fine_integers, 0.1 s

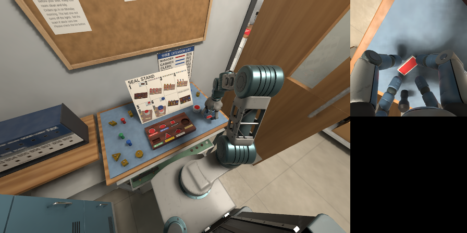R 369 -321 42, 0 0 -100, 99 -10 0, 44, tips 0 -31 157, 32 0 157, 0 32 158, -33 0 157. Base. Head -26 52. Camera 8 130 694, 55 -27 -79, -44 -90 0
36874,-32077,4157,-23340,-21025,38,4358,0,-3087,15729,3184,0,15740,0,3172,15758,-3277,0,15721,0,0,0,-4534,9110

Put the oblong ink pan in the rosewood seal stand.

36830,-31953,3148,-23371,-21045,24,3487,0,-2587,15729,2684,0,15740,0,2672,15758,-2877,0,15722,4,1,4,-4527,9109
